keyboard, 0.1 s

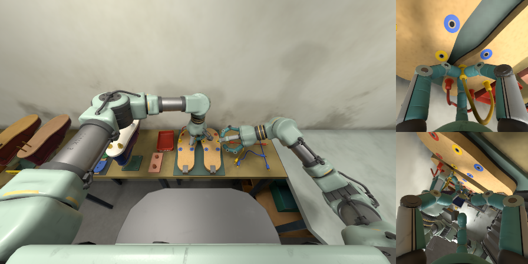R 103 474 358, -86 49 12, -9 9 -99, 37, tips 0 -27 132, 23 13 133, -23 14 132. L -17 541 417, -10 99 3, -36 0 -93, 7, tips 0 13 131, 9 -5 132, -10 -6 131. Base. Head 0 49. Camera 582, 0 75 66, 100 0 0

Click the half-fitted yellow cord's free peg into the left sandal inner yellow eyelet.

L> x7
